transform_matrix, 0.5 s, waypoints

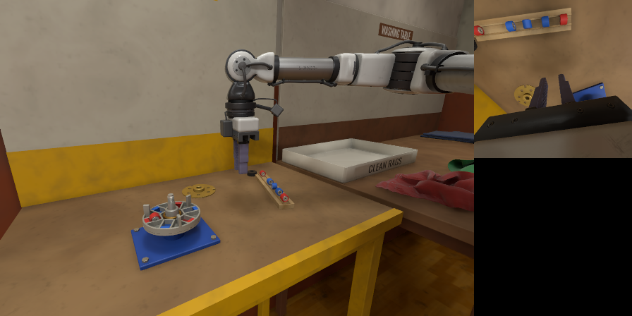R 660 289 98, 1 0 -100, -99 -14 0, 23. Base. Camera 137 385 265, 95 -16 -26, -17 -99 0
matrix: 0.143 -0.990 0.005 0.660 -0.990 -0.143 -0.005 0.289 0.005 -0.004 -1.000 0.098; gripper: 0.023
base: 0.000 0.000 0.000

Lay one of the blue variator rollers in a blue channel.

matrix: 0.027 -1.000 0.004 0.736 -1.000 -0.027 -0.003 0.185 0.003 -0.004 -1.000 0.067
